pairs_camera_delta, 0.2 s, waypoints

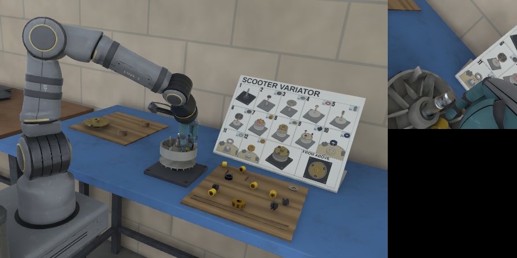R -19 51 969, -9 94 32, 46 -25 85, 12, tips 13 22 105, 13 57 106, 5 36 61. Base. Camera 456, 9 -94 -32

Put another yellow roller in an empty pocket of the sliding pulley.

position x=+22 y=-17 z=-6 rotation rx=+0.0 ry=+0.0 rz=+0.0 grip=+1 thumb thumb_x=+0 thumb_y=+0 thumb_z=+0 index index_x=+0 index_y=+0 index_z=+0 middle middle_x=+0 middle_y=+0 middle_z=+0 | base forward=+0 left=-1 turn_left=+0.0
